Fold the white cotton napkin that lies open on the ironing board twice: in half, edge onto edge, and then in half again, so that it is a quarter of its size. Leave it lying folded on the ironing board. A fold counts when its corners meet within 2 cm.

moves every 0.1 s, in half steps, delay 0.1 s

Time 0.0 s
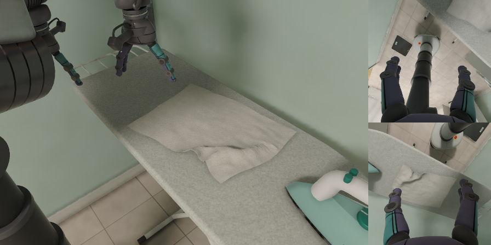C541 R481568358500600500406500534083t500450596i508549597m492549597e446485342 L432579375500600500594500466083t500550596i508451597m492451597e386513396

hold
R500502500 L500502500
R500512500e500512500 L500512500e500512500
R500524500e498526499 L500524500e500526500
R498536499e498538499 L498536499e500538500
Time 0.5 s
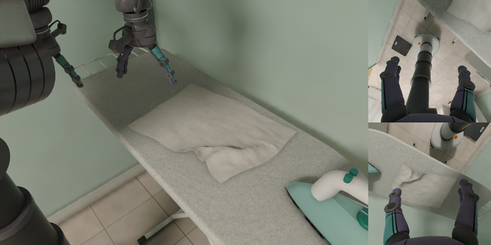C541 R480570358500600500406500534083t500450596i508549597m492549597e446485342 L432581375500600500594500466083t500550596i508451597m492451597e386514396

R498544499e502542501 L498544499e500542500
R500554500e511544506 L500554500e504548501
R500550500e508542503 L500550500e503546500
R501542498e502542501 L500542500e500542500
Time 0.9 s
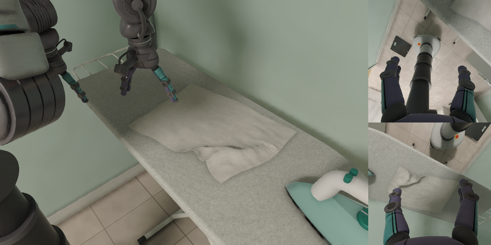C541 R480580358500600500406500534083t500450596i508549597m492549597e447494342 L432591375500600500594500466083t500550596i508451597m492451597e386523396

R500536500e497540498 L500536500e498540499
R500538500e498542499 L500538500e500540500
R500542500e500542500 L500540500e500542500
R500542500e500542500 L498542499e500542500
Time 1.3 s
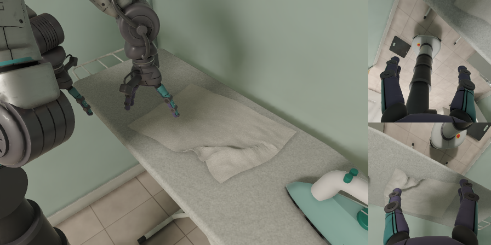C541 R480589358500600500406500534083t500450596i508549597m492549597e447503342 L432600375500600500594500466083t500550596i508451597m492451597e386532396

R498542499e500542500 L498542499e500542500
R498540499e500542500 L500542500e500542500
R500540500e498540499 L500540500e500542500
R500540500e498542499 L501540498e500542500
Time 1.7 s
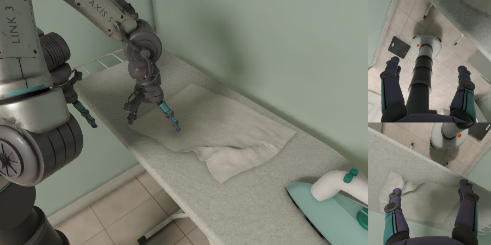C541 R480598358500600500406500534083t500450596i508549597m492549597e447512342 L432609375500600500594500466083t500550596i508451597m492451597e386541396

R500542500e500542500 L500540500e500542500
R501542498e500542500 L500542500e500542500
R500540500e498542499 L500540500e500542500
R500532500e491540495 L500532500e498538499
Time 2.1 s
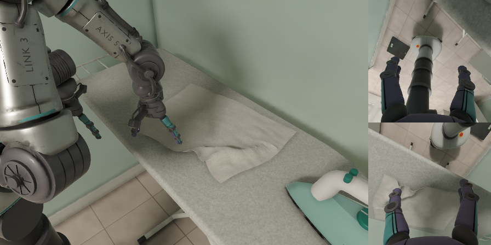C541 R481607358500600500406500534083t500450596i508549597m492549597e447521342 L432618375500600500594500466083t500550596i508451597m492451597e386550396

R500520500e489532494 L498520499e496528499
L498508499
hold
hold
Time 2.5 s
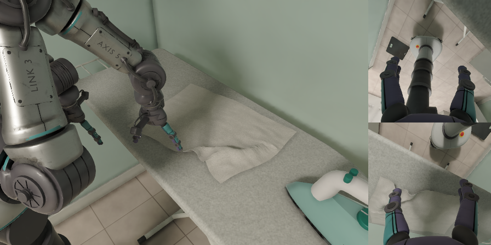C541 R481610358500600500406500534083t500450596i508549597m492549597e446528341 L432621375500600500594500466083t500550596i508451597m492451597e386556396

R498502499
hold
R503502500500498500500t500502500i500499500m500499500
R516502500500492500500t500505500i500495500m500495500
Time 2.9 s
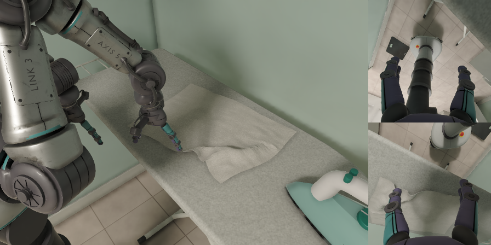C541 R480611358500600500406500534083t500450596i508549597m492549597e446527342 L432621375500600500594500466083t500550596i508451597m492451597e386556396

R531504499500484500500e545496495
R554506499500472500500t500504500i500496500m500496500
R577508499500460500500t500504500i500496500m500496500
R591510501500452500500
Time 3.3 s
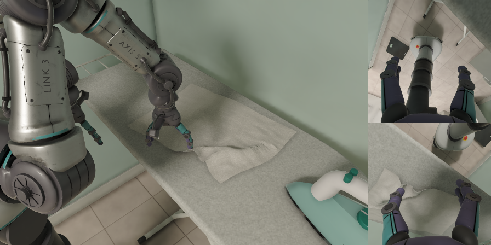C541 R489612358500600500402500519077t500456596i508543597m492543597e454527341 L432621375500600500594500466083t500550596i508451597m492451597e386556396

R598512498500448500500t500509502i500493501m500493501
R601514498501446498500t500499500i500500499m500500499e598524476
R599514497501446498500t500501500i500499500m500499500e601530462
R587522497500454500500t500515500i500488501m500488501e590538464
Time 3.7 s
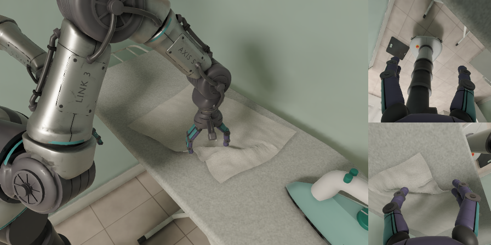C541 R513615357499600500403499475069t500459597i508540597m492540597e480532336 L432621375500600500594500466083t500550596i508451597m492451597e386555396

R567532499498462499500t500499499i500501500m500501500e572542473
R540540501500478497500t500496499e554538484 L500500500
R518544499e538532494
R506540499i500503499m500503499e527526498
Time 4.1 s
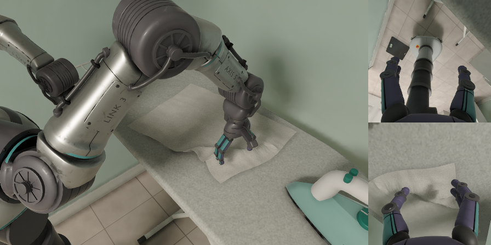C541 R523622357500600500409500458066t500461597i508538598m492538598e491539332 L432621375500600500594500466083t500550596i508451597m492451597e386556396

R500530500500500500500e520520498
R499516502
R500506500
hold
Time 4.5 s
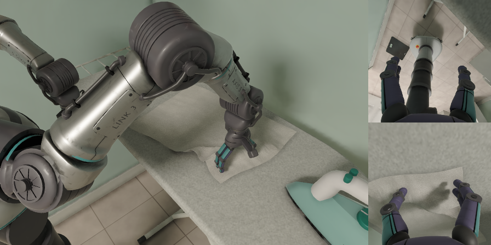C541 R523627357500600500409500458070t500459596i508540597m492540597e495543332 L432621375500600500594500466083t500550596i508451597m492451597e386556396

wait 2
R498502499
R498506499
R500508500e508508493
R500510500e510510490
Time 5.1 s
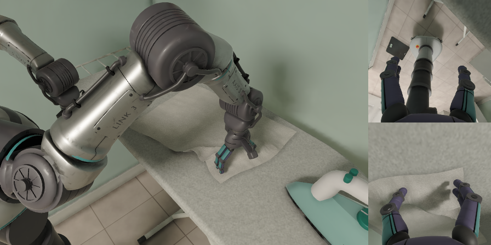C541 R523628357500600500409500458070t500459596i508540597m492540597e496544331 L432622375500600500594500466083t500550596i508451597m492451597e386556396

R500508500
R500508500
R500508500
R498510499
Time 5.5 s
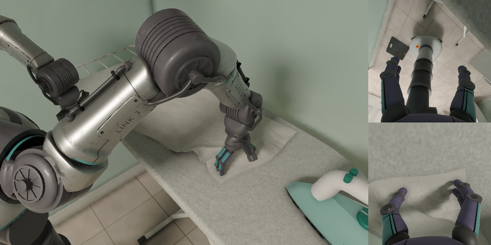C541 R523630357500600500409500458070t500459596i508540597m492540597e497545331 L432621375500600500594500466083t500550596i508451597m492451597e386556396

R498510499
R500500500
hold
R500500500
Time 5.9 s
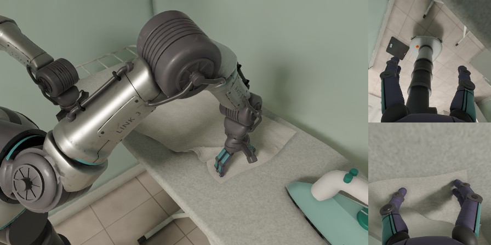C541 R523631357500600500409500458070t500459596i508540597m492540597e497546331 L432622375500600500594500466083t500550596i508451597m492451597e386556396

hold
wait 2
R498500499t500500499
R495500491500498500500
R489500479500494500500
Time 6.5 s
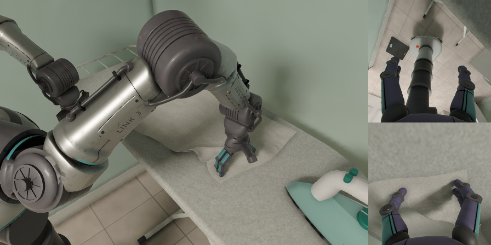C541 R523631357500600500409500458070t500459596i508540597m492540597e497546331 L432622375500600500594500466083t500550596i508451597m492451597e386556396

R484500469500490500500
R481500462500488500500
R481502462500488500500t500500501
R480502461500488500500
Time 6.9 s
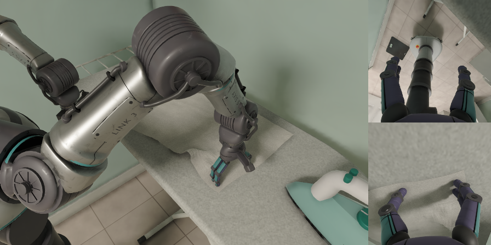C541 R519631350500600500412500452070t500459595i508540597m492540597e496543328 L432622375500600500594500466083t500550596i508451597m492451597e386556396

R481502460500488500500m500501500
R481502460500488500500i500501500
R482502465500490500500m500502500
R485502470500492500500t500501500
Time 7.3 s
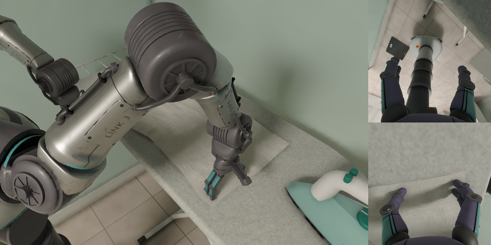C541 R515631342500600500417500445070t500458596i508539597m492539597e495541322 L432622375500600500594500466083t500550596i508451597m492451597e386556396

R492502481500494500500m500503500
R496502492i500502500
Rt500501500m500503500
hold
R500498500m500504500
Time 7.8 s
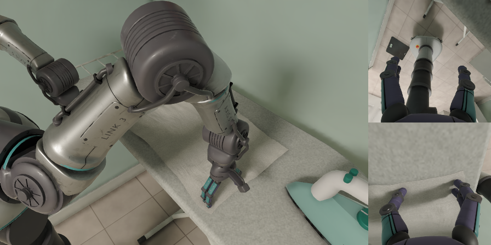C541 R514631339499600500419500442070t500459596i508541597m492539597e494539320 L432622375500600500594500466083t500550596i508451597m492451597e386556396

R500490500t500501500
R503478502i500499500
R513460510m500499500
R524446519
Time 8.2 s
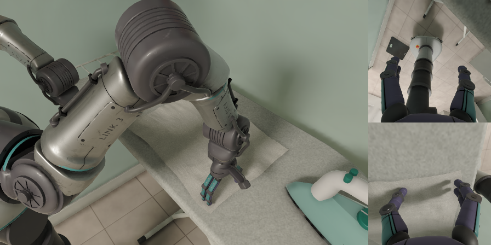C541 R514628340500600500419500442071t500460596i508541597m492542597e493538319 L432622375500600500594500466083t500550596i508451597m492451597e386556396

R540454537t500499500m500498500
R558472553501498498500
R570488563500496500500
R573496565500496500500
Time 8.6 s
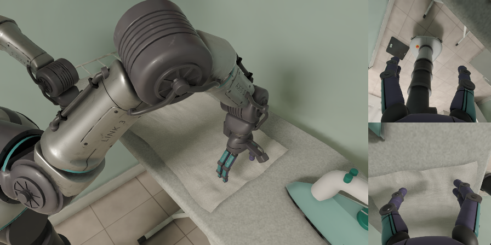C541 R524619349500600500419500441070t500459596i508540597m492540597e494538318 L432621375500600500594500466083t500550596i508451597m492451597e386556396

R570498566e543564529
R570496566501498498500e543574529
R568494559500498497500e529570544
R559496551e518570552
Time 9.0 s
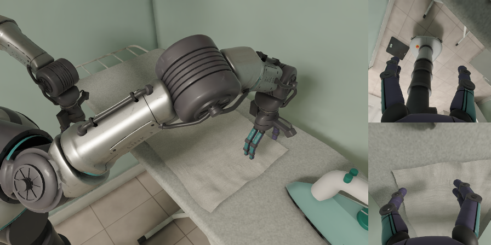C541 R539619362500600500421500439070t500459596i508540597m492540597e502552325 L432621375500600500594500466083t500550596i508451597m492451597e386556396

R542498541501498498500e515566540
R530498526e511558524
R517498514e509538512
R506498505
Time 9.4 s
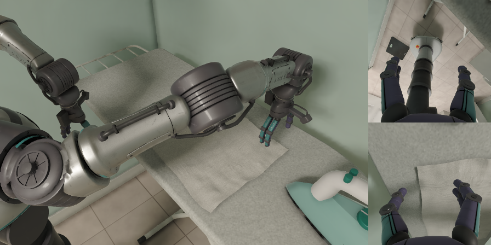C541 R548619370500600500421500438070t500459596i508540597m492540597e506565334 L432621375500600500594500466083t500550596i508451597m492451597e386556396

hold
R500498500
R500500500t500501500i500499500
R500512500t500504500i500496500m500497500
R497526500500502500500t500508500i500492500m500493500
